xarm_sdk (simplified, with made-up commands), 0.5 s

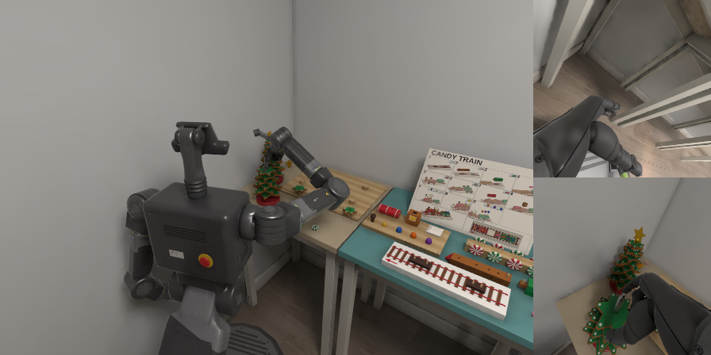R 537 -42 1048, -6 37 -93, 99 12 -2, 50, tips 15 2 125, 15 90 126, 7 44 66, -10 42 59, -22 41 53. L 180 0 494, -18 -96 -22, -94 10 33, 96, tips 15 12 123, 21 -106 124, 4 -106 125, -13 -107 122, -28 -104 102. Base. Camera -620 -468 1670, 82 31 -49, 32 -95 -6
right.set_servo_cartesian([536.7, -42.1, 1048.1, -179.0, -22.1, 96.7])
right.set_gripper_position(439)
right.move_thumb(15.1, 2.2, 124.6)
right.move_index(14.9, 89.6, 125.5)
right.move_middle(6.6, 44.0, 66.3)
right.move_ring(-9.9, 41.6, 58.6)
right.move_little(-21.6, 40.8, 52.8)
left.set_servo_cartesian([180.3, 0.3, 493.6, 124.1, -66.5, -42.4])
left.set_gripper_position(850)
left.move_thumb(15.0, 12.0, 123.1)
left.move_index(21.1, -105.7, 124.2)
left.move_middle(4.0, -106.2, 125.3)
left.move_ring(-12.5, -106.9, 121.5)
left.move_little(-28.1, -104.4, 102.2)
base.move(0.0, 0.0, 0.0)

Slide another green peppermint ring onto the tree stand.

right.set_servo_cartesian([494.5, -133.3, 1041.2, -179.3, -22.8, 103.1])
right.set_gripper_position(434)
right.move_thumb(15.2, 3.4, 124.6)
right.move_index(15.0, 90.5, 125.4)
right.move_middle(6.6, 44.0, 73.3)
right.move_ring(-9.9, 40.2, 65.7)
right.move_little(-21.4, 39.9, 57.7)
left.set_servo_cartesian([180.2, 0.2, 493.6, 124.2, -66.4, -42.5])
base.move(0.1, -0.1, 0.0)
